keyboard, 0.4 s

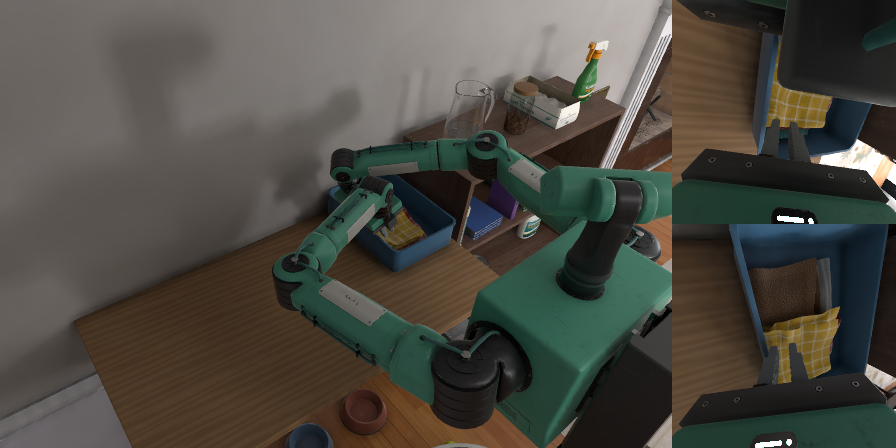R 122 1045 1252, 33 92 22, 73 -39 56, 15. L 187 1047 1167, 26 91 31, 74 -40 55, 14. Base. Camera 1158, 3 66 75, 100 -4 0

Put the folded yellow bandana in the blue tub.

R> a2 r48 w1 k5 j6 z14 L> d1 r47 s6 k4 j7 z16
